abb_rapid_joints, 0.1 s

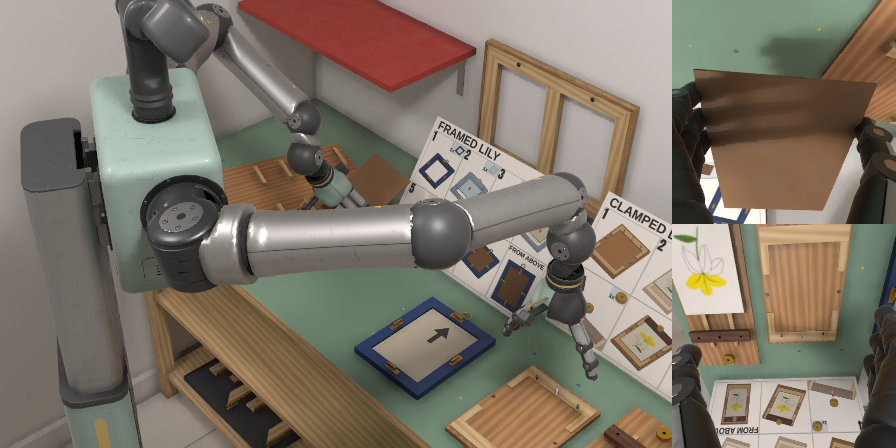R joints 102 26 -119 62 -75 20 8, 660 -272 234, -1 0 -100, -47 88 0, 126, tips 0 -82 141, 23 80 144, 0 80 143, -23 79 144. L joints 76 69 -112 121 -47 -52 58, 477 385 99, 48 25 -84, -37 93 6, 125, tips 0 71 145, 23 -71 145, 0 -71 145, -23 -71 145. Torso joints 815. Base. Camera -1 -1373 1443, 20 77 -61, 97 -25 -1
T_ROB_R: MoveAbsJ [102.0,26.0,-118.5,62.0,-74.5,20.2,8.1], vmax, fine, tool0;
T_ROB_R: g_MoveTo 126.1;
T_ROB_R: Set_thumb [0.0,-82.0,141.1];
T_ROB_R: Set_index [23.0,79.9,143.8];
T_ROB_R: Set_middle [0.0,80.1,143.3];
T_ROB_R: Set_ring [-23.0,79.3,143.7];
T_ROB_L: MoveAbsJ [76.1,69.5,-111.7,120.6,-47.0,-52.5,58.2], vmax, fine, tool0;
T_ROB_L: g_MoveTo 124.5;
T_ROB_L: Set_thumb [0.0,71.3,145.3];
T_ROB_L: Set_index [23.0,-70.8,145.0];
T_ROB_L: Set_middle [0.0,-71.0,144.9];
T_ROB_L: Set_ring [-23.0,-71.2,145.0];
Set_torso [815.2];
Set_base [0.0,0.0,0.0];

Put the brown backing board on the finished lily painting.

T_ROB_R: MoveAbsJ [102.0,26.0,-118.6,61.8,-74.5,20.2,8.0], vmax, fine, tool0;
T_ROB_R: Set_thumb [0.0,-81.9,141.1];
T_ROB_R: Set_index [23.0,79.6,143.8];
T_ROB_R: Set_middle [0.0,79.9,143.3];
T_ROB_L: MoveAbsJ [76.1,67.1,-110.4,120.3,-52.0,-51.3,63.5], vmax, fine, tool0;
T_ROB_L: g_MoveTo 109.5;
T_ROB_L: Set_thumb [0.0,44.6,150.2];
T_ROB_L: Set_index [23.0,-57.0,148.5];
T_ROB_L: Set_middle [0.0,-56.2,148.5];
T_ROB_L: Set_ring [-23.0,-55.4,148.8];
Set_base [0.0,-0.1,0.0];
